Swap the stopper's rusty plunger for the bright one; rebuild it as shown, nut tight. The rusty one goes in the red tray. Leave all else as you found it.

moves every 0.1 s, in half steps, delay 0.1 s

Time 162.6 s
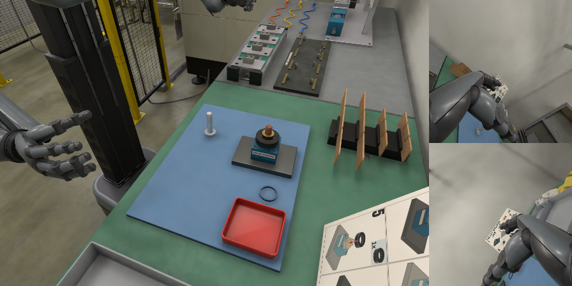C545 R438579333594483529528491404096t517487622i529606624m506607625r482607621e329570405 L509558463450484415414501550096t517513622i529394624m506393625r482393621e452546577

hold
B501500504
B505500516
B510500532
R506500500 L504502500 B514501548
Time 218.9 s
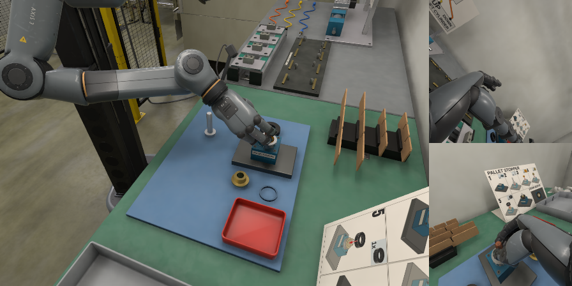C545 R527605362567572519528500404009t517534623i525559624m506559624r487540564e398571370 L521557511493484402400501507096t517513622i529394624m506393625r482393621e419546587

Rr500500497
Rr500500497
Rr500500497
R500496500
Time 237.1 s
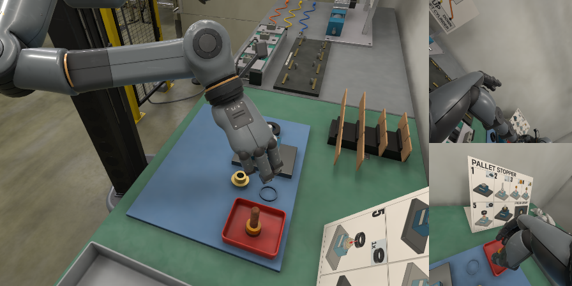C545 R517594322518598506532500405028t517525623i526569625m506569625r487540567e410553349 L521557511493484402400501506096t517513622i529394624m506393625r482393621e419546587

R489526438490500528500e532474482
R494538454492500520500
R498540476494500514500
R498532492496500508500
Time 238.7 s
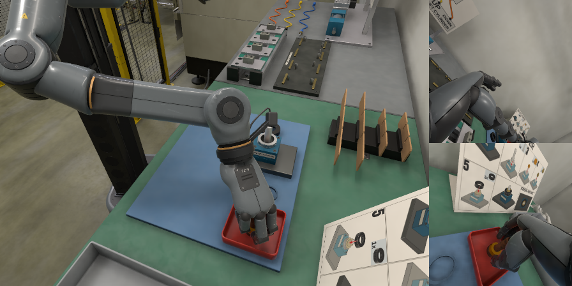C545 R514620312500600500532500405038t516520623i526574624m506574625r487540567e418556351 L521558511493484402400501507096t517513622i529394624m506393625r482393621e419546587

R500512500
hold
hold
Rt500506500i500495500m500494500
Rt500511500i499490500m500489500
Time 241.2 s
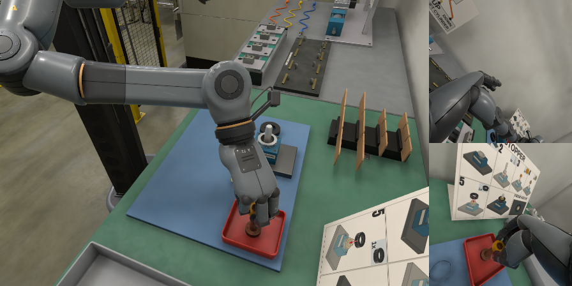C545 R514604312500600500533500406020t517529623i525567625m506565624r486542557e415551348 L521558511493484402400501507096t517513622i529394624m506393625r482393621e419546587

R508448532500488502500e496476488
R515456556500482500500e496484492
R521476578500476500500
R525492592500470500500
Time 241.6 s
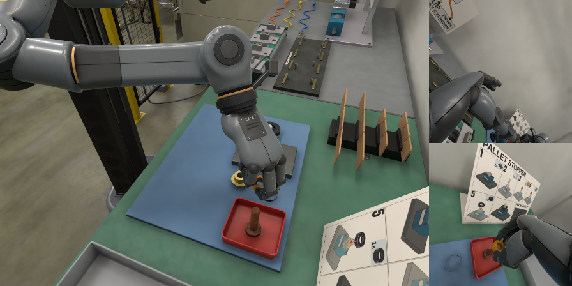C545 R517596323500600500545500411020t517529623i525567625m506565624r486542557e415548346 L521557511493484402400501507096t517513622i529394624m506393625r482393621e419546587

R525498598500466500500
R525500598502466500500
R527500598502468500500e516502500
R525500596500470500500
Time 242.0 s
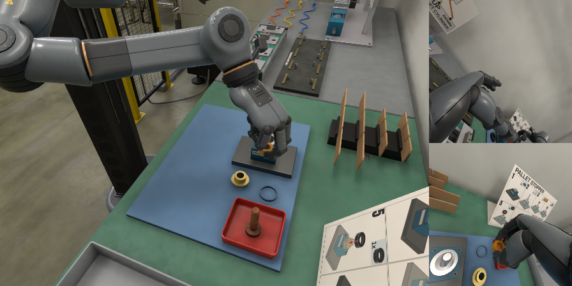C545 R523596345500600500566500425020t517529623i525567625m506565624r486542557e417549347 L521557511493484402400501507096t517513622i529394623m506393625r482393621e419546587

R523502590500474500500
R519504576502482500500
R515506554502488500500
R508508530
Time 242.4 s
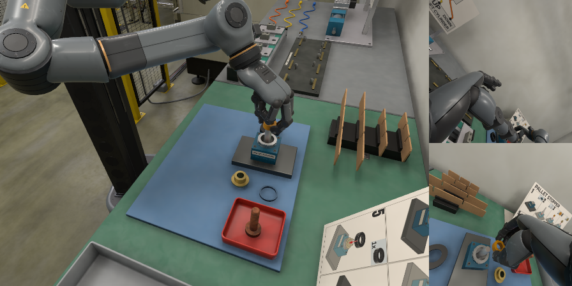C545 R527596361500600500576500435020t517529623i525567625m506565624r486542557e422552348 L521558511493484402400501507096t517513622i529394623m506393625r482393621e419546587

R502504512500498500500
hold
hold
R500500498
hold
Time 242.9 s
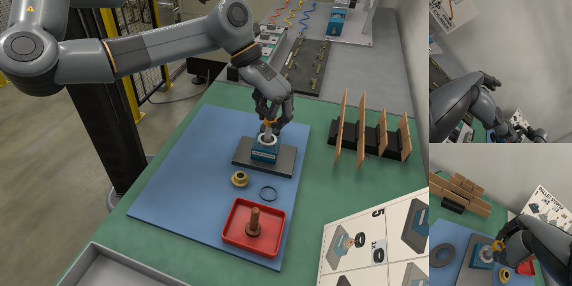C545 R527597362500600500577500436020t517529623i525567625m506565624r486542557e422553348 L521557511493484402400501507096t517513622i529394624m506393625r482393621e419546587

hold
hold
R500500498
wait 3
R500502500t500512497i499492498m500495499r500501500
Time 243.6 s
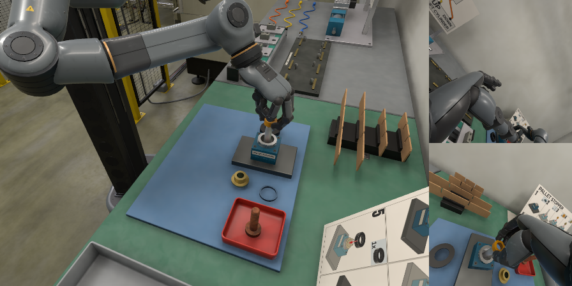C545 R528597362500600500577500436020t517529623i525567625m506565624r486542557e422553348 L521557511493484402400501507096t517513622i529394624m506393625r482393621e419546587

R500508500
R498510502
R498510502
R500512500
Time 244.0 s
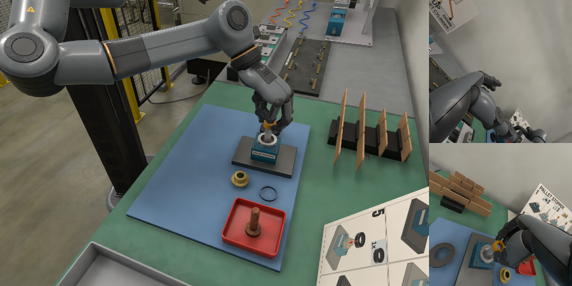C545 R527599362500600500577500436020t515529623i525566625m506565625r486543557e422553349 L521557511493484402400501507096t517513622i529394624m506393625r482393621e419546587

R500512500
R500512500
R500512500
R500510500
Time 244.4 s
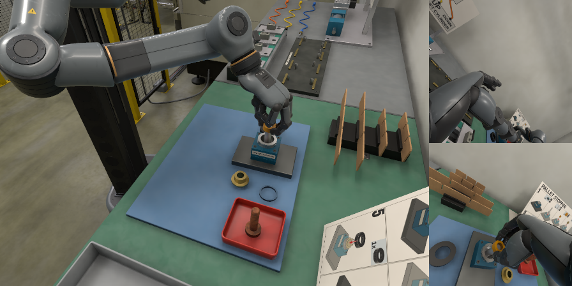C545 R527602362500600500577500436020t515529623i525566625m506565625r486543557e422554349 L521557511493484402400501507096t517513622i529394624m506393625r482393621e419546587

R500510500
R500512500
R500512500
R500510500
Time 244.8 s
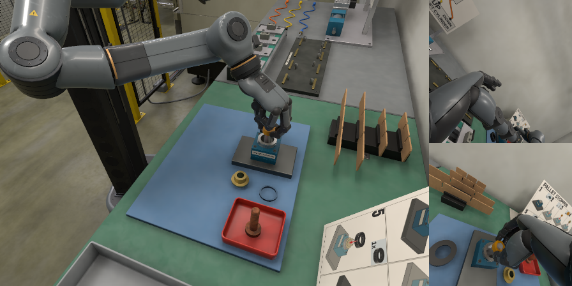C545 R527604362500600500577500436020t515529623i525566625m506565625r486543557e422555350 L521557511493484402400501507096t517513622i529394624m506393625r482393621e419546587

R500510498
R500512498t503512497m500494498
R500512500
R500510500
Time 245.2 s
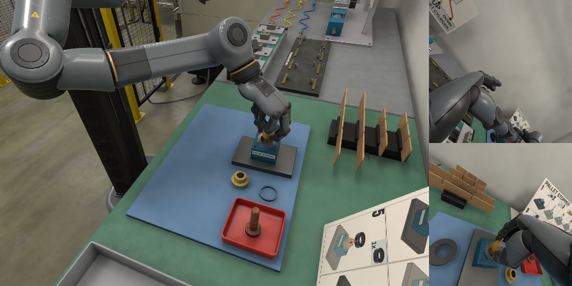C545 R527606362500600500577500436020t516529623i525566625m506565625r486543557e422556350 L521557511493484402400501507096t517513622i529394624m506393625r482393621e419546587

R500510500
R500512500
R500512500e500498498
R500510500
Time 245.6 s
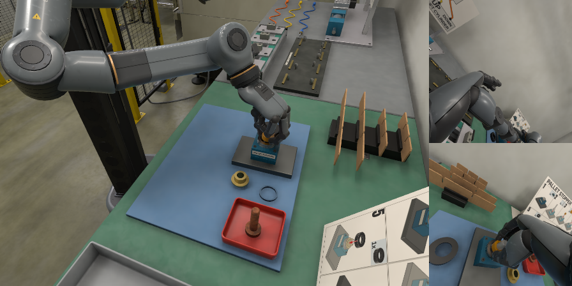C545 R527609362500600500577500436020t517529623i525566625m506564625r486543557e422556351 L521557511493484402400501507096t517513622i529394623m506393625r482393621e419546587

R500500500
hold
hold
hold
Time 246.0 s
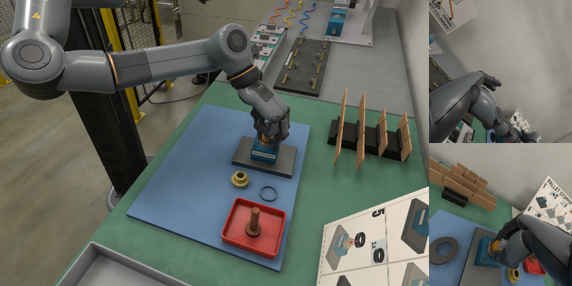C545 R527609362500600500577500436020t517529623i525566625m506564625r486543557e422556350 L521557511493484402400501507096t517513622i529394624m506393625r482393621e419546587

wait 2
Rt501512497m500496498
Rt500505499i500497499m500498499
Rt500499500i500501500m500501500
hold
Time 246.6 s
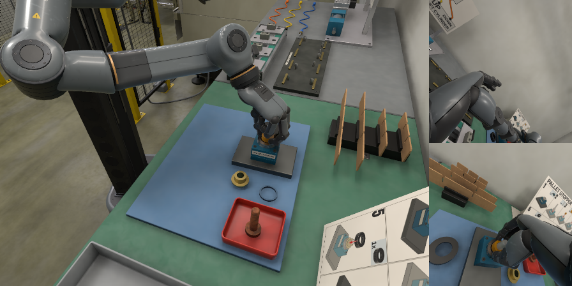C545 R527609362500600500577500436022t516528623i525567625m506565625r486543557e422556350 L521557511493484402400501507096t517513622i529394624m506393625r482393621e419546587

Rt500499500i500502500m500502500
Rt500498500i500502500m500502500
Rt500496500i500504500m500504500
Rt500493500i501506500m500508500r500498504
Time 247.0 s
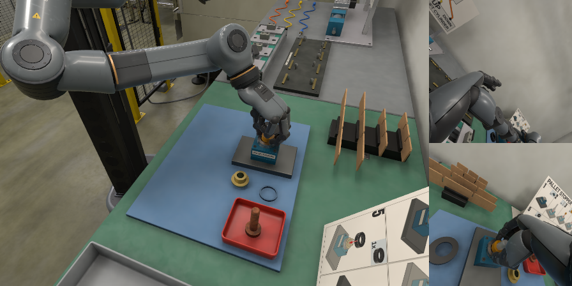C545 R527609362500600500577500436027t516525623i526570625m506568625r486543557e422556350 L521557511493484402400501507096t517513622i529394623m506393625r482393621e419546587

Rr500497506
Ri500502500m500504500r500498507
Rr500499505
R500486500r500500504
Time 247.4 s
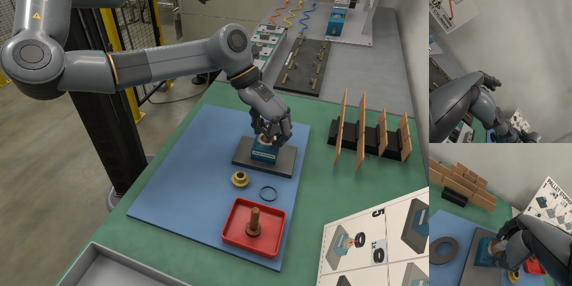C545 R527609362500600500577500436038t516520623i526574625m506574625r487540564e422556350 L521557511493484402400501507096t517513622i529394624m506393625r482393621e419546587

R500466500
R498452498
R494448496
R482458480500504500500
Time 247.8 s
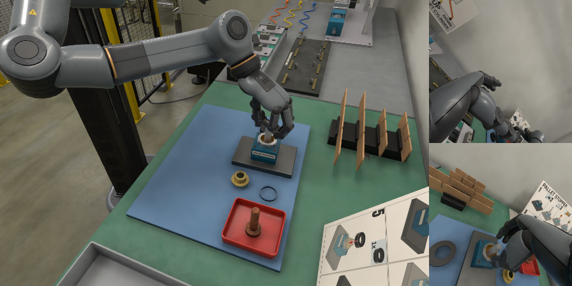C545 R527600362500600500577500436038t516519623i526574625m506574625r487540566e421553349 L521558511493484402400501507096t517513622i529394623m506393625r482393621e419546587

R466474460500510500500
R449490443500516500500
R441498433500520500500
R445518439500522500500
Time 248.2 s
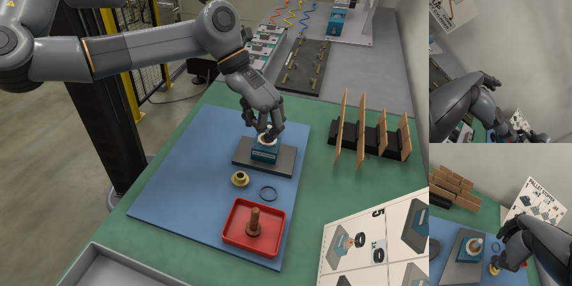C545 R517596350500600500569500428038t516519623i526574625m506574625r487540566e411549347 L521557511493484402400501507096t517513622i529394623m506393625r482393621e419546587

R458544452500522500500
R472568466500520502500e482516512
R484582480500518502500e496526516
R494574490500514500500e504530518
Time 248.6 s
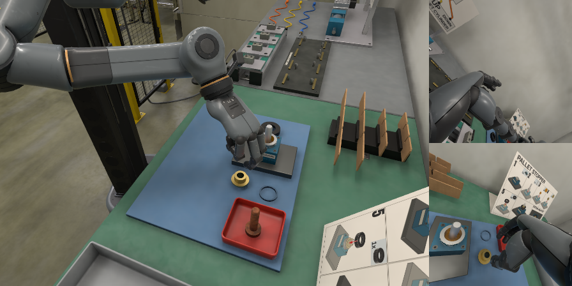C545 R510609343500600500558500418038t516519623i526574625m506574625r487540566e406552350 L521557511493484402400501507096t517513622i529394624m506393625r482393621e419546587

R498554496500510500500e506526514
R498530500e504514508
hold
hold
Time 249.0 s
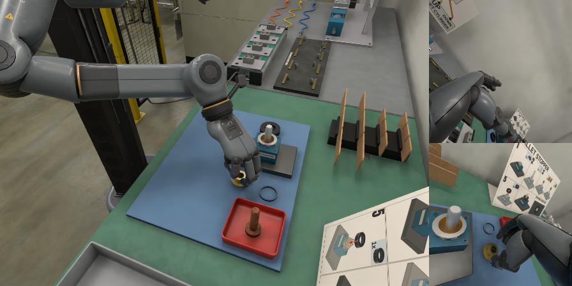C545 R510617342500600500554500416038t516519623i526574625m506574625r487540566e407556352 L521557511493484402400501507096t517513622i529394624m506393625r482393621e419546587

R500500500
hold
R500510500
R502522502
R502528502
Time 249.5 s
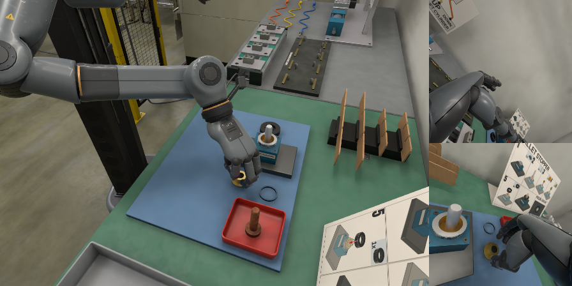C545 R510619342500600500554500416038t516519623i526574625m506574625r487540566e407557353 L521557511493484402400501507096t517513622i529394624m506393625r482393621e419546587

R502526502
R500516500
R498506500
hold
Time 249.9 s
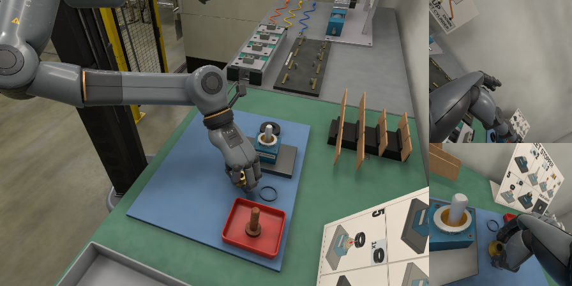C545 R510623342500600500554500416038t516519623i526574625m506574625r487540566e408558354 L521557511493484402400501507096t517513622i529394624m506393625r482393621e419546587

hold
R500500500
hold
Rt500504500i500496500m500496500
Rt500509500i499490500m500490500
Rt500511500i499488500m500488500
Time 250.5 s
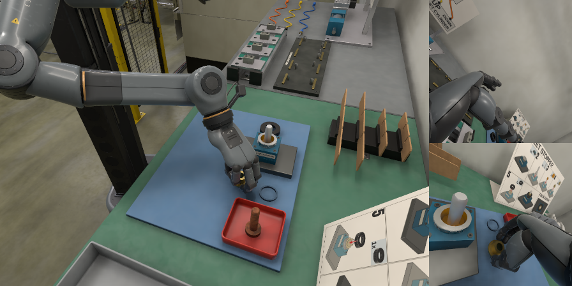C545 R510623343500600500554500416030t516523623i526569625m506570625r487540566e408558354 L521557511493484402400501507096t517513622i529394624m506393625r482393621e419546587

Rt501502500i500499500m500499500
Rt501508498i500498499m500497498r500500498
Rt502515495i500495497m500494496r500500497
Rt502518495i499493498m500491496r500500497
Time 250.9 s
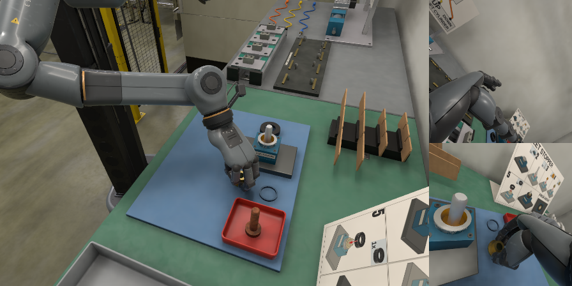C545 R510623343500600500554500416023t517527623i525566624m506568625r487540565e408558354 L521557511493484402400501507096t517513622i529394624m506393625r482393621e419546587

Rt502518495i499491498m500489496r500500497
Rr500500497
Rr500500497
Rr500500497
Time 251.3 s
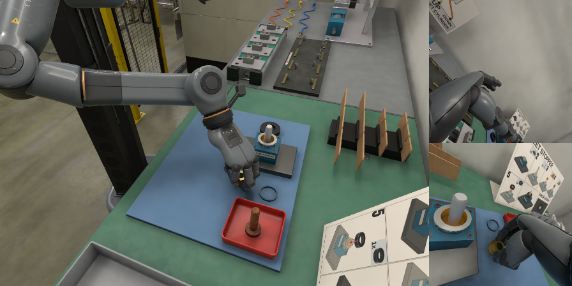C545 R510623343500600500554500416023t516528623i525566625m506568625r487540561e408558354 L521557511493484402400501507096t517513622i529394624m506393625r482393621e419546587

R500494500
R500476500t502517495r500501498
R502452500498496500500
R500426500498488500500e490460476
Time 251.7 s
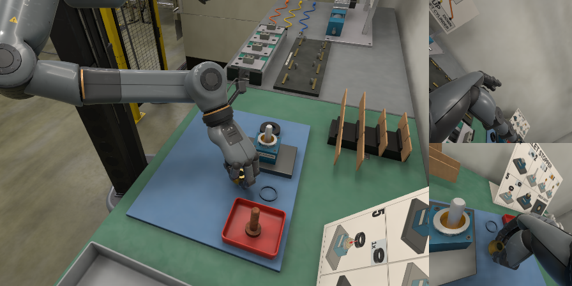C545 R510618342500600500555500417023t516528623i525566625m506568625r487541558e407556353 L521558511493484402400501507096t517513622i529394624m506393625r482393621e419546587

R502408502500482500500r500501498e486448470
R508400510502476500500e492446472
R518406522500472500500
R534430540500472500500
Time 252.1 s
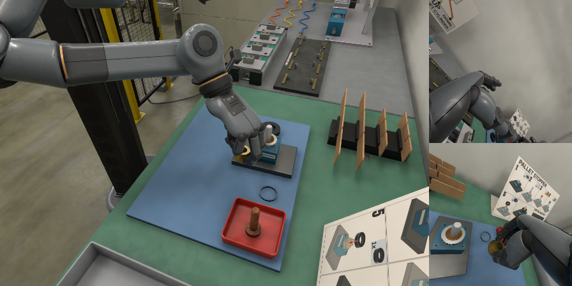C545 R512598345500600500569500427022t516528623i525566625m506568625r486542556e405546347 L521557511493484402400501507096t517513622i529394624m506393625r482393621e419546587

R551458553500476500500
R561482563500478500500
R559496565500480500500
R545504552500486500500
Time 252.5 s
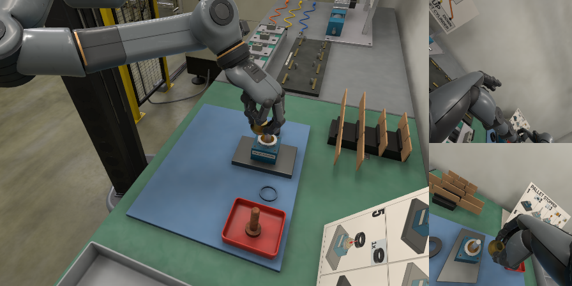C545 R524593358500600500580500440022t516528623i525566625m506568625r486542556e417547345 L521558511493484402400501506096t517513622i529394624m506393625r482393621e419546587

R528506534500492500500
hold
hold
R500500500
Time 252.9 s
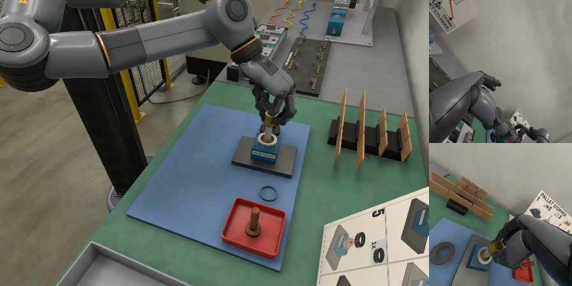C545 R528594362499600499582500443022t516528623i525566625m506568625r486542556e421549346 L521557511493484402400501506096t517513622i529394624m506393625r482393621e419546587

hold
hold
hold
R498498500
hold
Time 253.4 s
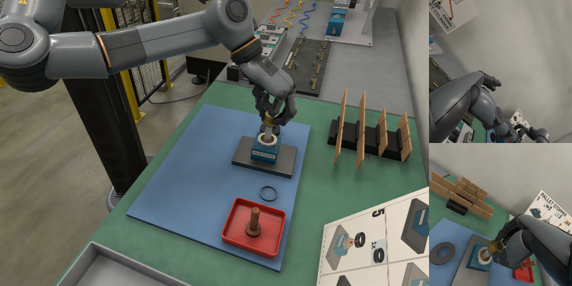C545 R528594362500600500582500443022t516528623i525566625m506568625r486542556e421549346 L521558511493484402400501507096t517513622i529394624m506393625r482393621e419546587

R498498500
hold
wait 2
R498500502
R498502502
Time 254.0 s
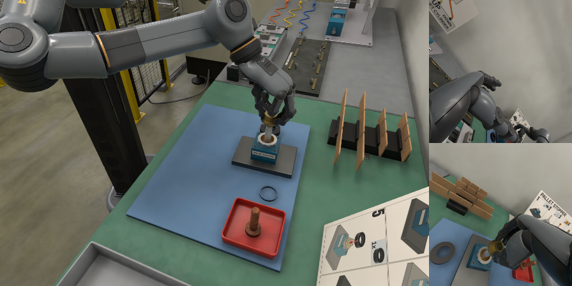C545 R527594362500600500582500443022t516528623i525566625m506568625r486542556e421549346 L521557511493484402400501507096t517513622i529394624m506393625r482393621e419546587

R498506502
R498510500
R500510500
R500510500
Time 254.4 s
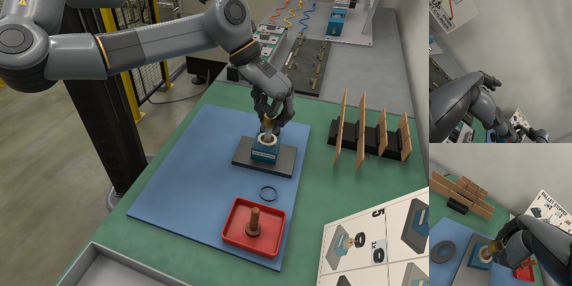C545 R527596362500600499582500443022t516528623i525566625m506568625r486542556e421550347 L521557511493484402400501507096t517513622i529394624m506393625r482393621e419546587

R500510502
R498512502
R500510500
R500510500t502516496m500488495r500501500
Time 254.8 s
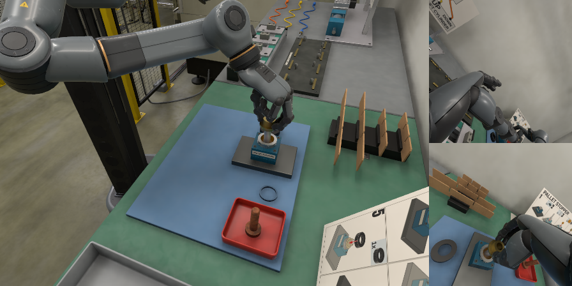C545 R527598362500600500582500443022t516528623i525566625m506568625r486542556e421551347 L521557511493484402400501507096t517513622i529394624m506393625r482393621e419546587

R500510500
R498510500
R498510500e498496498
R500510500
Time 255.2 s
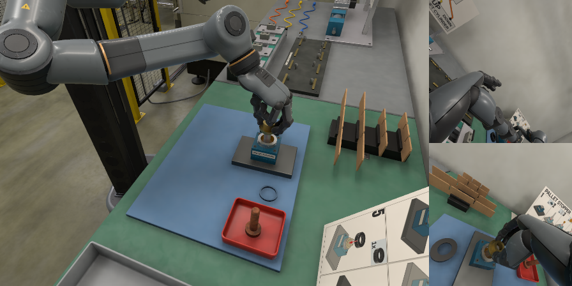C545 R527601362500600500582500443022t516528623i525565625m506568625r486543556e420551347 L521557511493484402400501507096t517513622i529394624m506393625r482393621e419546587

R500510500
R500510500
R500510500
R500510500
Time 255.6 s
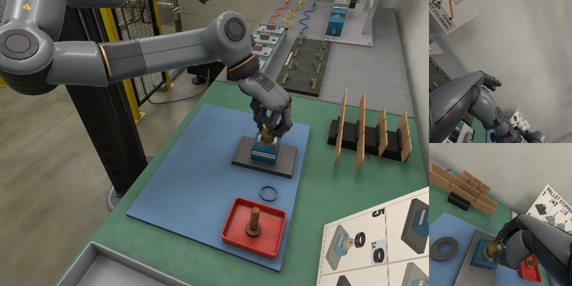C545 R527603362500600499582500443022t516528623i525565625m506568625r486543556e420552348 L521558511493484402400501507096t517513622i529394624m506393625r482393621e419546587

R498510502
R498510502
R500510500
R500512500
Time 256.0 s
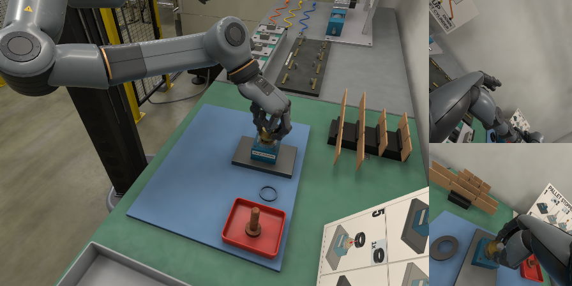C545 R527606362500600500582500443022t516528623i525566625m506568625r486543556e420553348 L521557511493484402400501507096t517513622i529394623m506393625r482393621e419546587

R498510500
R498510500
R498498500
hold
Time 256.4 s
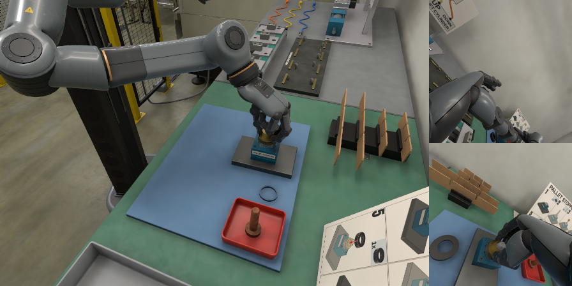C545 R527606362500600500582500443022t516528623i525566625m506568625r486543556e420553349 L521557511493484402400501507096t517513622i529394624m506393625r482393621e419546587

R500500500
hold
hold
hold
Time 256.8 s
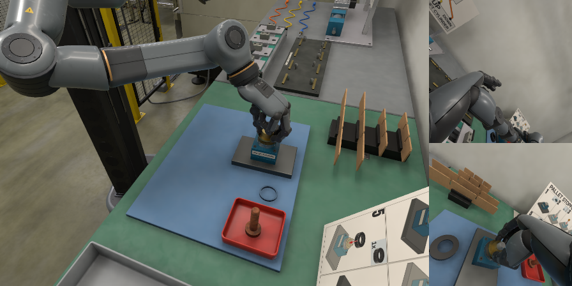C545 R527606362500600499582500443022t516528623i525566625m506568625r486543556e420553349 L521557511493484402400501507096t517513622i529394624m506393625r482393621e419546587

hold
R502502500
R504504498
R502506500
R502508502
